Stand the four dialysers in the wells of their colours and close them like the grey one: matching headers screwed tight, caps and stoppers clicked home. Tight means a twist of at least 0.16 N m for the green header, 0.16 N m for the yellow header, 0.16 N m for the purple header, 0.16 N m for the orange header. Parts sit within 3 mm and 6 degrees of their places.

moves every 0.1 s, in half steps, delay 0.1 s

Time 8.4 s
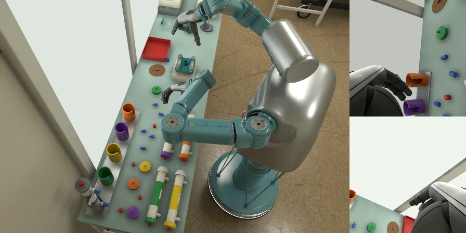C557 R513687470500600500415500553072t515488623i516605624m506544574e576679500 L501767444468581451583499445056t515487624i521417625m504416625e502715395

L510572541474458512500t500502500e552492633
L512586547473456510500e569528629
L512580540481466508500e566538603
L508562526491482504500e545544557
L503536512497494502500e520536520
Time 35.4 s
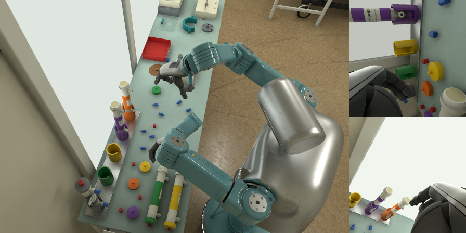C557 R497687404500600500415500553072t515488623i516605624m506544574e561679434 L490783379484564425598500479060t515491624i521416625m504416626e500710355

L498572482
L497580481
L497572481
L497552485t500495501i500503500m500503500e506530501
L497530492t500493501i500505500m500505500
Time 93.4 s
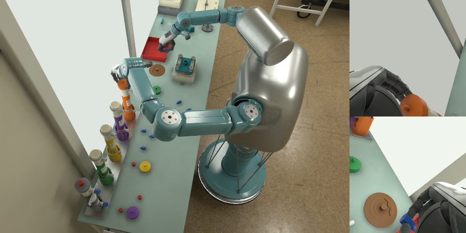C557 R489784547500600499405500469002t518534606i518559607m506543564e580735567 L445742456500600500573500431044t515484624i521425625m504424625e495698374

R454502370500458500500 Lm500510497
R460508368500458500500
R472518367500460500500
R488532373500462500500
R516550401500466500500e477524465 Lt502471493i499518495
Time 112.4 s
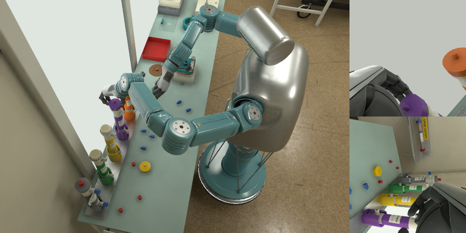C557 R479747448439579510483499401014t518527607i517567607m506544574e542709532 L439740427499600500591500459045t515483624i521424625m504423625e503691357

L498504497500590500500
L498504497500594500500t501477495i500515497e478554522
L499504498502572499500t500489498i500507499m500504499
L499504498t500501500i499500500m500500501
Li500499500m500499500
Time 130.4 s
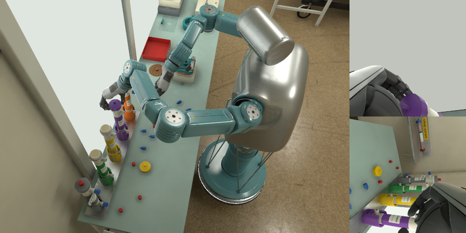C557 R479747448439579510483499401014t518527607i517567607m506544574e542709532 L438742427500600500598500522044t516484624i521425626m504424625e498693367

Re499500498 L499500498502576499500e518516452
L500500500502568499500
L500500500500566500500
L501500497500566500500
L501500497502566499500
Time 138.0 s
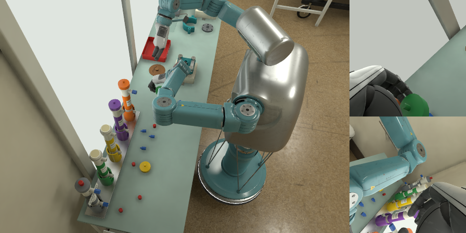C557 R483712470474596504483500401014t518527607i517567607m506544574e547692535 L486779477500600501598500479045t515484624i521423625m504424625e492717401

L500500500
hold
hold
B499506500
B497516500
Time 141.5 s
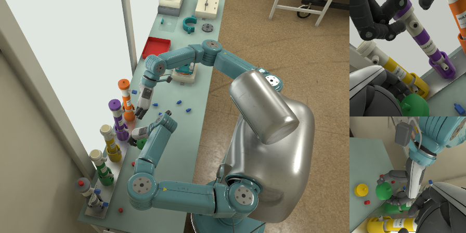C557 R463752423455589502493499400014t518526607i517567607m506544574e544719480 L466763391500600501600500499045t515484624i521423625m504424625e476709319

R496626563502490518500e543574522 L457390442497444499500e512408485
R499632542502492518500e535576510 L444394444498440501500e522388490
R500636522502492518500e529576497 L429404444498438501500e530388495
R499636510501492516500e522574486 L411422446499440498500e529416505
R499628503499494513500e516570477 L396442451500444500500e518458517
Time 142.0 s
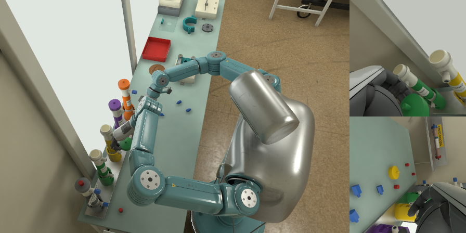C557 R462787433442581499502500400014t518526607i517567607m506544574e553740482 L449737376501600500586499551045t515484624i521423625m504424625e482684317

R502606499500496507500e509556477 L389468459498452501500e504496528
R500576500501498504500 L392490464498462501500e497516538
R500540500 L420516474498478501500
L452530486499490503500
L479524494
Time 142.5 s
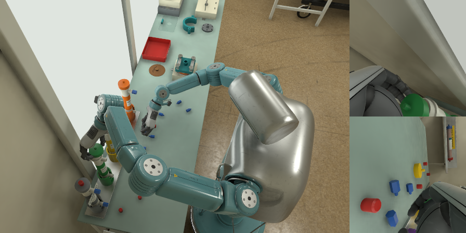C557 R462805433438579497504500400014t518526607i517567607m506544574e555749478 L426736368501600500567500574045t515484624i521423625m504424625e481687324

L494510499
hold
hold
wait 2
L501504502500502500500
L501508502500504500500
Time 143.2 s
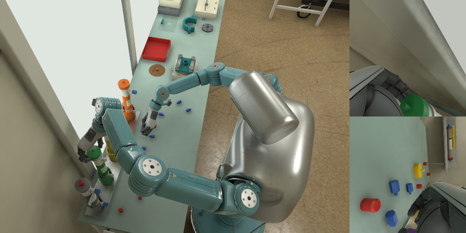C557 R462804433438579498504500400014t518526607i517567607m506544574e555749478 L425737368500600500567500574045t515484624i521423625m504424625e481687324

L499514503500500500500
L501516502500504500500
L500512500500540500500
L500506500500580500500
L502502499501598497500e501496403
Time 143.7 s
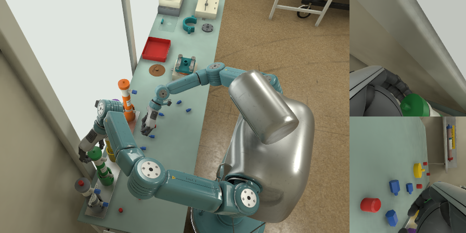C557 R462804434438579498504500400014t518526607i517567607m506544574e555749478 L425740368500600500581501558045t515484624i521423625m504424625e480688315

L502502499501602497500
L501504502500604500500
L502504499500604500500e507524421
L501504497502602499500
L500504500502598499500
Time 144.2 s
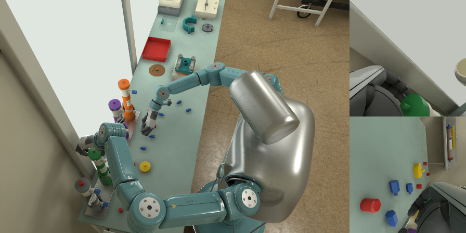C557 R462804433438579498504500400014t518526607i517567607m506544574e555749477 L426740368500600499595500467045t515484624i521423625m504424625e482692293

L499504498502596499500
L499502498499596498500
L499502498499596498500
L500504500502598499500t502478496i499515498m501507499
L500502500502572499500t501490499i499507500m501503500
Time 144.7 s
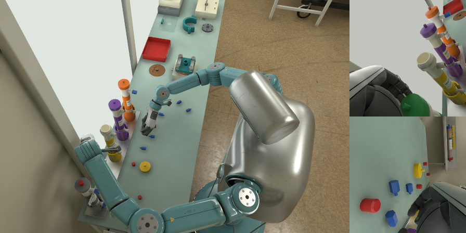C557 R462804433438579498503500400014t518526607i517567607m506544574e555749478 L426740368500600499542499409045t515484624i521423625m504424625e480701292

Lt499500500i500499500m500499500
Lt499501500
L499504498498498501500t499501500i500498500m500498500
L500502500498470501500t500502500i500498500m500498500
L500502500498430501500t500503500i500496500m500496500
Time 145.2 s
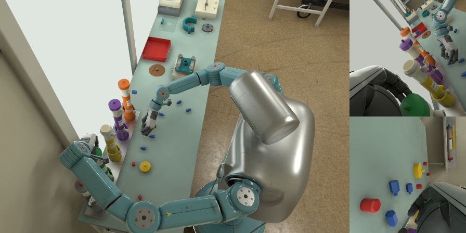C557 R462804433438579498503500400014t518526607i517567607m506544574e555749478 L426741368500600500515500401049t515486624i521421625m504422625e479703295

L500498500500410500500t500503500i500497500
L501498502502408499500i500499500
L499500503502404499500m500499500
L499500503500400500500
L498498501501398502500e497466543
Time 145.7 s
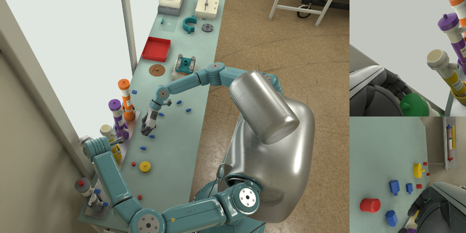C557 R462804433438579498504500400014t518526607i517567607m506544574e555749478 L426741368501600499583499444056t515489624i521418625m504418625e481696292

L498498501501398502500i500499500
L498500501500398500500e493472577
L498500501500396500500
L498498501500396500500
L498502501500398500500
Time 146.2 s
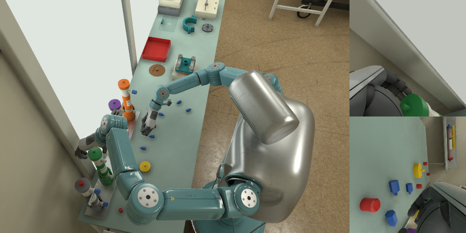C557 R462804433438579498503500400014t518526607i517567607m506544574e555749478 L425740368500600500596500527056t515489624i521418625m504418625e480690307

L500502500500420500500t500495500i500505500m500505500e501504585
L503502501499460498500
L502500499500488500500t500495500i500505500m500505500
L499502498500498500500t499500500i500505500m501500500
L500500500t500501500i500505500
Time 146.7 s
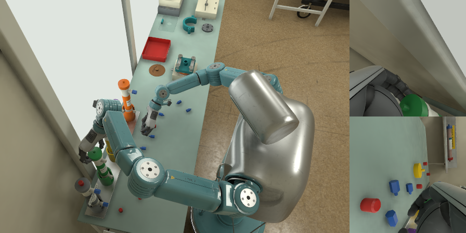C557 R462804433438579498504500400014t518526607i517567607m506544574e555749478 L425740368500600500567500574049t515486624i521422625m504422625e480691324

Lt500492499m500503499
L500500500500524500500t501481497i500509498m500506498
L500502500500564500500t502473495i500513497m500508498
L500502500500592500500t501476495i500514497
L502500499500602500500t501476495i499515497m500509498e504498401
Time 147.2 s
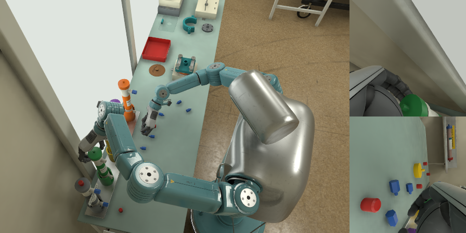C557 R462804433438579498504500400014t518526607i517567607m506544574e555749478 L425741368500600500586500550045t516484624i521424625m504423625e479690312

L502500499502604499500
L502500499502602499500
L502502499500602500500
L500502500500600500500e508528444
L499502498502598499500
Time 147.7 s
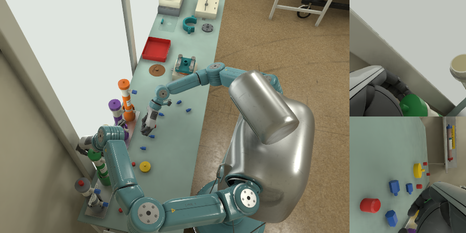C557 R462804433438579498504500400014t518526607i517567607m506544574e555749478 L426741368500600499591499459045t516484624i521424625m504423625e481695292

L498500497502596499500
L498500497502594499500
L499502498500596500500
L500502500501588502500t500483497i500511498m500506499
L501500502501552502500t500495500i500503500m500502500
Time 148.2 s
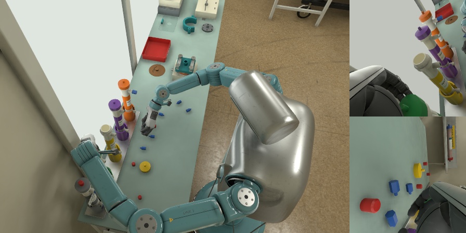C557 R462804433438579498503500400014t518526607i517567607m506544574e555749478 L426741368500600499526499403045t516484624i521424625m504423625e478704295

L500500500t500501500i500499500m500499500
Lt500501500i500499500m500499500
L500502500500490500500t500501500i500498500m500498500
L498502501499454498500t500502500i500498500m500498500e511484469
L497500499499420498500t500504500i500496500m500496500
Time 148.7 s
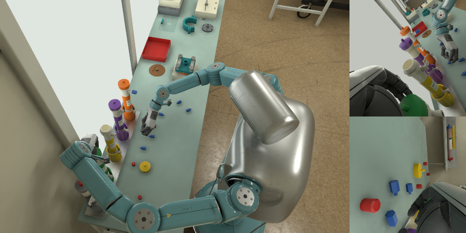C557 R462804433438579498504500400014t518526607i517567607m506544574e555749478 L426741368500600500519500402050t516487624i521422625m504421625e479703294

L500498500501408502500t500503500m500498500
L501500502501406502500e512462485
L499500503500406500500
L499498503500404500500t500499500m500499500
L498500501501400502500e496466548
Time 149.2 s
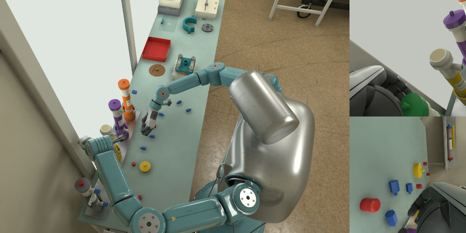C557 R462804433438579498504500400014t518526607i517567607m506544574e555749478 L426741368501600499586499450056t516489624i521418625m504419625e481694293

L497500502501398502500
L497498502500398500500
L498498501500398500500e494484595
L500500500500398500500
L500500500500400500500t499498500i500502500m500501500
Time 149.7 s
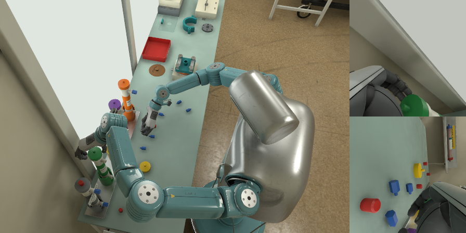C557 R462804433438579498503500400014t518526607i517567607m506544574e554749478 L425741368500600500591500540055t516489624i521418625m504418625e480689314

L501502502500430500500t499495500i500505500m500505500
L501502502500470500500
Lt500495500i500505500m500505500
Lt500501500i500505500m500505500
Lt500498500i500502500m501500500
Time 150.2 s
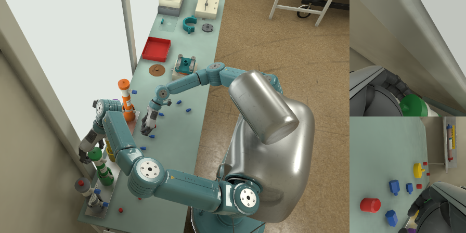C557 R462804433438579498504500400014t518526607i517567607m506544574e554749478 L425741368500600500567500574048t515485624i521423625m504422625e480691324

L500500500500500500500t501488498i500506499m501502499
Lt502477496i500511498m500504499
Lt502475495i500514497m500507498
Lt502476495i499516497m500509498
Lm500510498
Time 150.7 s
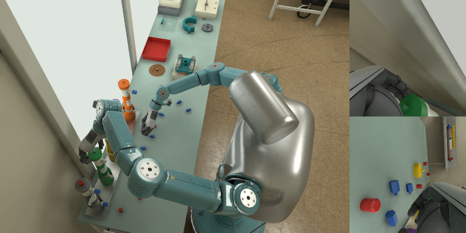C557 R462804433438579498503500400014t518526607i517567607m506544574e555749478 L425741368500600500567500574044t515483624i521424625m504423625e480691324

L500500500500502500500
L500500500500534500500t501476495e500490467
L500500500500576500500
L502500499500598500500e501492401
L503502501502602499500
L503502501502602499500
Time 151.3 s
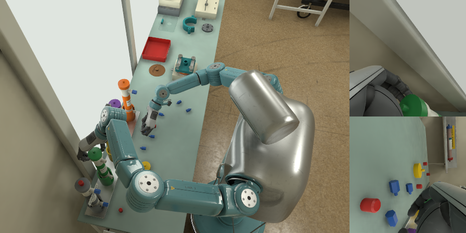C557 R462804433438579498504500400014t518526607i517567607m506544574e555749478 L425741368500600500593500536044t516483624i521425625m503424625e480689311

L502502499500602500500e510520417
L502502499500602500500
L502502499500600500500
L501502497502596499500
L498502497502594499500
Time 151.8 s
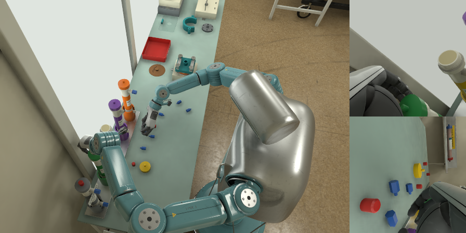C557 R462804433438579498503500400014t518526607i517567607m506544574e555749478 L426741368500600499579500439044t516483624i521425625m503424625e481697290

L498500497500596500500
L499502498500600500500
L500502500502580499500t500487498i500508499m501504499
Lt501500500i500501500m500501500
Lt500501500i500499500m500499500
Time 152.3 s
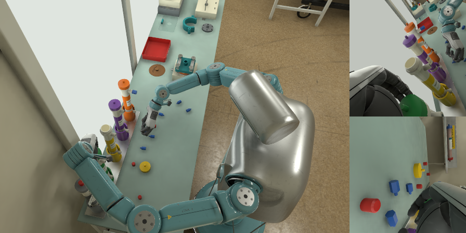C557 R462804433438579498503500400014t518526607i517567607m506544574e555749478 L426741368500600500512500401045t516484624i521424626m504423625e478704297

L499502498498500501500t500501500i500498500m500498500
L499502498498478501500t500501500i500498500m500497500
L498500501498438501500t500502500i500497500m500497500
L500498500500412500500t499504500i500495500m500496500
L500498500503406501500t499503500
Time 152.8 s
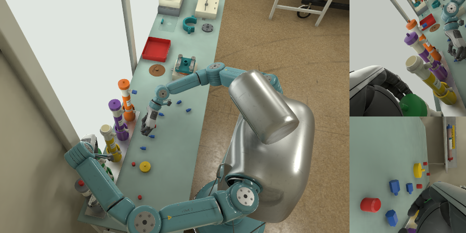C557 R462804433438579498504500400014t518526607i517567607m506544574e555749478 L426741368500600499532499405050t516486624i521421626m504420625e479703293

L499500503502406499500
L498500504500402500500
L497500502500398500500
L498498501501398502500e492470556
L498498501501398502500
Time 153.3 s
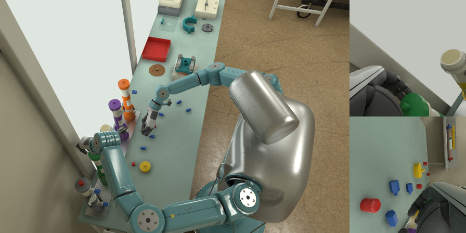C557 R462804433438579498503500400014t518526607i517567607m506544574e555749478 L426741368501600500597499475057t515489624i521417626m504417625e480694297

L498500501500396500500e491480585
L498502501500396500500
L498500501498398501500
L502502499499414498500t500495500i500504500m500504500e502504590
L503500501499450498500t500494500i500505500m500505500
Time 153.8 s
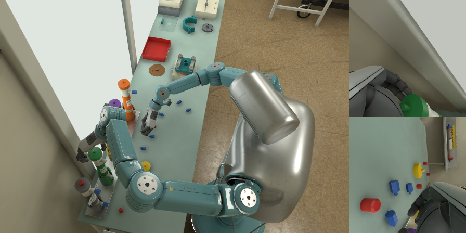C557 R462804433438579498503500400014t518526607i517567607m506544574e555749477 L425741368500600500577500564057t515489624i521417626m504417625e479692321

L500500500500482500500i500505500
Lt500496500i500505500m500505500
Lt500498500i500502500m500501500
Lt501488498i500507499m501503499
L500502500500516500500t501479496i499512498m501505499
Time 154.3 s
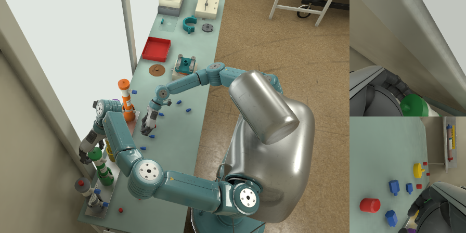C557 R462804433438579498503500400014t518526607i517567607m506544574e555749478 L425741368500600500567500574047t515485625i521423626m504422625e479692323

L500502500500556500500t502476495i499515497m501507498
L500500500500588500500
L502500499500600500500t501476495i499516497m500510498e505498403
L502500499500604500500
L503502501501604497500m500509498
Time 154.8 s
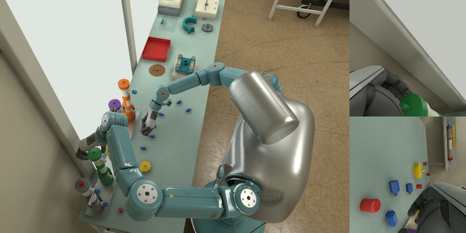C557 R462804433438579498504500400014t518526607i517567607m506544574e555749478 L426741368500600500598500519045t516483624i521423625m504423625e479692308

L502502499502602499500e509522427
L502502499502600499500
L501502497500598500500
L499502498500596500500
L499502498502596499500
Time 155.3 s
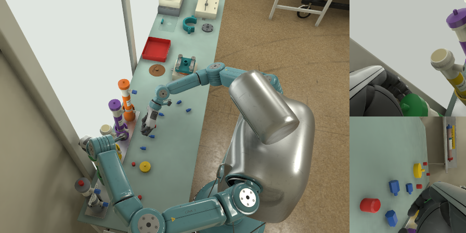C557 R462804433438579498503500400014t518526607i517567607m506544574e555749478 L426741368500600499567499426045t516483624i521423625m503423625e481700290

L499502498502596499500
L499502498500592500500t500480496i500513498m501507499
L500500500500560500500t500492499i500505499m500503499
Lt500501500i500499500m500499500
Lt500501500m500499500
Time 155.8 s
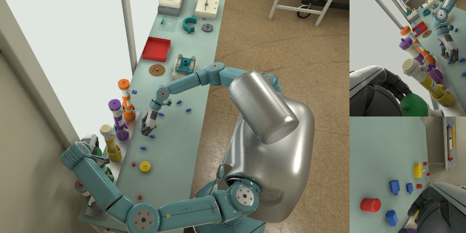C557 R462804433438579498503500400014t518526607i517567607m506544574e555749478 L426741368500600500512500401047t516484624i521422625m503422625e478705297

L499500498500496500500t500501500i500498500m500498500
L497502499498464501500t500502500i500498500m500498500e508484473
L497502499498424501500t500504500i500496500m500496500
L500498500500408500500m500497500
L502498503503406501500
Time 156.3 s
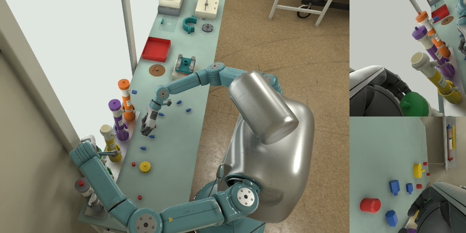C557 R462804433438579498504500400014t518526607i517567607m506544574e554749478 L426741367500600499554499416055t516488624i521418625m503418625e480701290

L501500504503406501500t499501500
L499500503500404500500t499500500m501500500e499462527
L498500501500400500500
L498498501501398502500
L498500501500398500500e491478578
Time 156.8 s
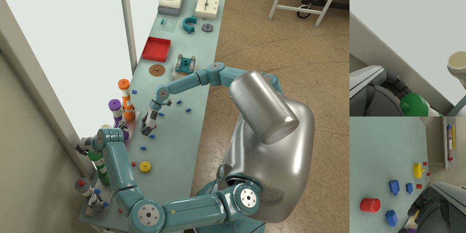C557 R462804433438579498503500400014t518526607i517567607m506544574e555749478 L426741368500600500600500490056t515489624i521418625m504418625e480693298

L497500499500398500500
L498498501500398500500
L500502500500398500500t500499500e499500604
L501502502500422500500t500495500i500505500m500505500
L501500502499462498500
